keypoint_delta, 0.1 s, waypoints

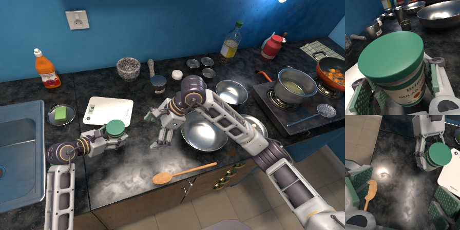R 5 636 386, -46 88 -11, -24 0 97, 107. L -142 758 444, 62 46 63, 72 -1 -70, 65. Camera 857, 9 80 59, 99 -12 0

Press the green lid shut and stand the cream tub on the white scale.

R526491509487500501505500515 L482500566493502510496500500
